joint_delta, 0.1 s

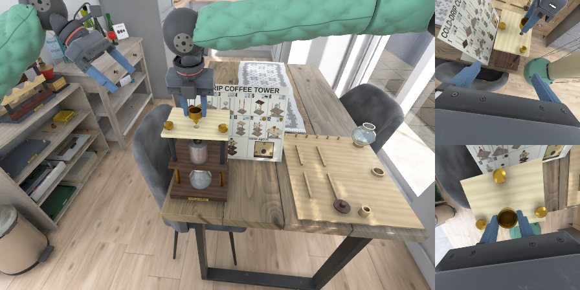R joints 110 30 -100 117 95 -83 96, 658 7 325, 17 -4 -98, -17 -98 1, 39. L joints 65 46 -40 105 110 -96 -41, 735 202 396, -11 -64 -76, -99 17 0, 110. Torso joints 640. Base. Camera 148 -5 647, 75 -7 -66, -9 -100 0

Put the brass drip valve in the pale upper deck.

R497503500503497504501494
